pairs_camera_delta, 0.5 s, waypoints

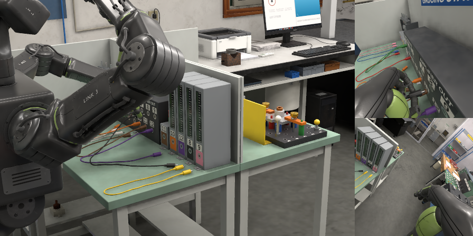R -80 -114 1219, 3 95 31, 85 -18 49, 96, tips 15 -12 123, 21 106 124, 4 106 125, -13 107 122, -28 104 102. L -145 1 1985, 41 75 51, 52 27 -81, 1, tips 18 -35 106, 19 -58 108, 6 -45 63, -10 -43 56, -22 -42 51. Base. Camera 710, -3 -95 -31

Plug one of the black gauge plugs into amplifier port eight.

R: position x=+0 y=+0 z=+0 | L: position x=+9 y=-2 z=+4 rotation rx=+0.4 ry=-0.9 rz=-0.5 grip=-1 thumb thumb_x=+1 thumb_y=-6 thumb_z=-3 index index_x=+1 index_y=+6 index_z=-3 middle middle_x=+0 middle_y=+0 middle_z=+1 ring ring_x=+0 ring_y=+0 ring_z=+0 little little_x=+0 little_y=+0 little_z=+0 | base forward=+0 left=+0 turn_left=+0.0
